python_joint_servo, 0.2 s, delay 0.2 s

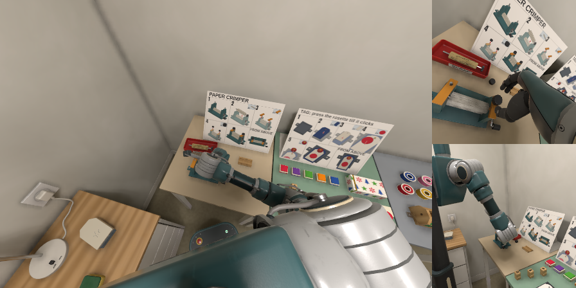R joints 9 25 -45 116 -13 -103 85, 415 -115 125, 0 0 -100, 74 -67 0, 41, tips 15 19 124, 24 75 125, 7 75 125, -10 40 64, -21 39 58. Torso joints 871. Base. Head -17 57. Camera 119 -23 779, 52 -16 -84, -29 -96 0
arm.servo_j([0.160, 0.441, -0.793, 2.033, -0.236, -1.795, 1.484])
arm.gripper.move(0.041)
arm.move_thumb(0.015, 0.019, 0.124)
arm.move_index(0.024, 0.075, 0.125)
arm.move_middle(0.007, 0.075, 0.125)
arm.move_ring(-0.010, 0.040, 0.064)
arm.move_little(-0.021, 0.039, 0.058)
torso.move(0.871)
base.move(0.000, 0.000, 0.000)
head.move(-0.294, 1.000)

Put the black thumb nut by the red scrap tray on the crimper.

arm.servo_j([0.221, 0.726, -0.819, 2.128, 0.071, -1.384, 1.116])
arm.gripper.move(0.042)
arm.move_thumb(0.015, 0.018, 0.124)
arm.move_ring(-0.010, 0.040, 0.066)
arm.move_little(-0.021, 0.039, 0.059)
